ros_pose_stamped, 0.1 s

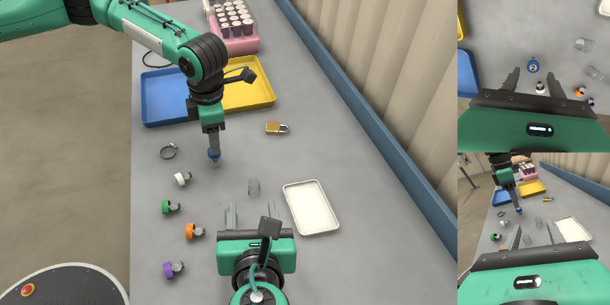R 679 -133 133, 23 93 -30, 97 -24 0, 56. L 655 100 87, -1 0 -100, -5 -100 0, 59. Camera 591 -436 619, 12 67 -73, 97 -24 -6
right_pose: {position: {x: 0.6786, y: -0.1330, z: 0.1335}, orientation: {x: -0.633, y: -0.499, z: -0.466, w: 0.365}}
right_gripper: {position: 0.0556}
left_pose: {position: {x: 0.6549, y: 0.1003, z: 0.0874}, orientation: {x: 1.000, y: -0.023, z: -0.007, w: 0.000}}
left_gripper: {position: 0.0586}

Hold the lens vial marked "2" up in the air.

right_pose: {position: {x: 0.6785, y: -0.1330, z: 0.1335}, orientation: {x: -0.633, y: -0.499, z: -0.466, w: 0.365}}
left_pose: {position: {x: 0.6528, y: 0.1015, z: 0.0705}, orientation: {x: 1.000, y: -0.023, z: -0.007, w: 0.001}}
left_gripper: {position: 0.0381}
